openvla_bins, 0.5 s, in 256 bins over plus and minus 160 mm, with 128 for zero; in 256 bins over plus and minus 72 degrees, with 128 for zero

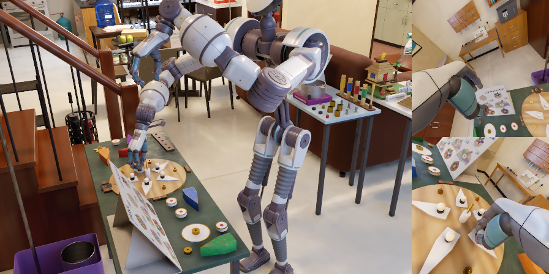R -319 134 1989, 5 90 42, -47 39 -79, 9, tips 21 44 153, 30 72 155, 5 75 155. L -211 -216 1495, 3 90 44, 77 -30 56, 50, tips 22 -23 153, 30 -93 155, 6 -93 154. Camera 1819, -3 -90 -43

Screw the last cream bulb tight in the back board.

127 129 125 131 207 165 0 130 128 128 128 128 128 128 128 128 128 128 128 128 128 128 109 128 128 128 128 128 128 128 128 128
